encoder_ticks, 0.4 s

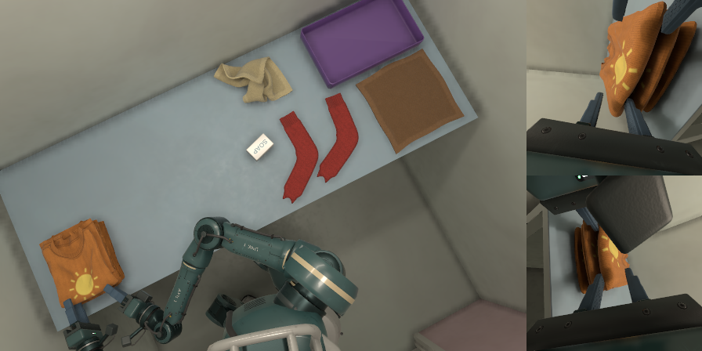R joints 69 -15 -106 85 -4 -93 23, 461 192 903, 95 16 -26, 28 -14 95, 38. L joints 47 78 -75 117 -21 -23 4, 524 293 904, 90 -29 -31, -28 15 -95, 40. Torso joints 358. Base. Camera 232 -220 2061, 8 -11 -99, -79 -62 0
2834,1874,838,3018,2005,994,2313,38,2580,2930,1195,3381,1811,1787,2097,40,358,0,0,2048

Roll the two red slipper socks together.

2826,1865,836,3036,2001,965,2312,38,2549,2963,1209,3409,1766,1786,2140,40,358,0,0,2048
